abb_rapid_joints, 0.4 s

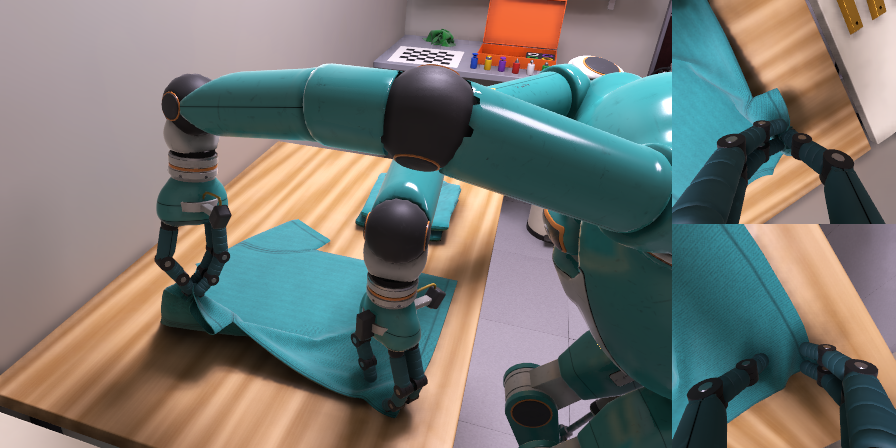R joints 129 -9 -80 47 95 -85 -51, 408 272 19, 0 1 -100, -69 73 0, 34, tips 0 -26 146, 12 25 147, -12 25 147. L joints 141 49 -119 58 -63 81 74, 672 235 124, 5 18 -98, 71 68 16, 0, tips 0 6 146, 12 -5 147, -12 -6 147. Torso joints 336. Base. Camera 403 811 572, 12 -86 -50, -99 -15 2
T_ROB_R: MoveAbsJ [129.1,-8.9,-80.3,46.8,94.6,-84.7,-50.7], vmax, fine, tool0;
T_ROB_R: g_MoveTo 33.6;
T_ROB_R: Set_thumb [0.0,-25.7,145.6];
T_ROB_R: Set_index [11.5,24.9,146.8];
T_ROB_R: Set_middle [-11.5,25.3,146.8];
T_ROB_L: MoveAbsJ [140.6,48.6,-119.1,58.1,-62.9,80.8,74.0], vmax, fine, tool0;
T_ROB_L: g_MoveTo 0.0;
T_ROB_L: Set_thumb [0.0,6.0,146.5];
T_ROB_L: Set_index [11.5,-5.3,147.4];
T_ROB_L: Set_middle [-11.5,-5.6,147.4];
Set_torso [335.6];
Set_base [0.0,0.0,0.0];

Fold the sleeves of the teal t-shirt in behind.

T_ROB_R: MoveAbsJ [128.7,-8.7,-80.5,47.1,94.3,-84.5,-50.7], vmax, fine, tool0;
T_ROB_R: g_MoveTo 23.3;
T_ROB_R: Set_thumb [0.0,-20.8,145.5];
T_ROB_R: Set_index [11.5,19.6,146.6];
T_ROB_R: Set_middle [-11.5,20.0,146.7];
T_ROB_L: MoveAbsJ [140.5,48.6,-119.1,57.9,-62.9,80.8,73.9], vmax, fine, tool0;
T_ROB_L: Set_thumb [0.0,-25.4,125.9];
T_ROB_L: Set_index [11.5,19.2,133.7];
T_ROB_L: Set_middle [-11.5,19.1,133.7];
